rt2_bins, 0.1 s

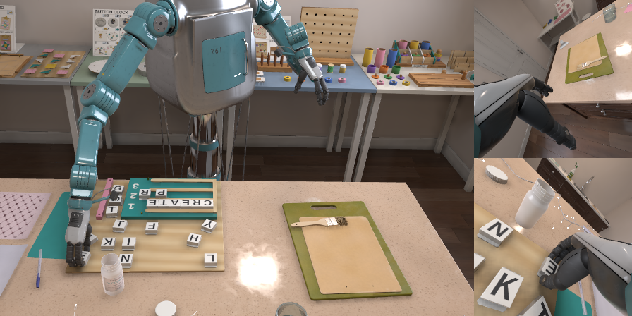R 324 -699 24, 0 0 -100, 66 -75 0, 37, tips 15 21 125, 21 72 125, 4 73 126. L 368 180 290, 0 0 -100, -100 0 0, 96, tips 15 12 123, 21 -106 124, 4 -106 125. Base. Camera 1261 -1027 960, -60 59 -54, 67 74 5

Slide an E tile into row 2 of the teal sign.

0 128 128 129 128 128 128 168 128 130 127 128 127 128 128 128 128 128 128 128 128 128 128 0 128 128 128 128 128 128 128 128 128 128 128 128
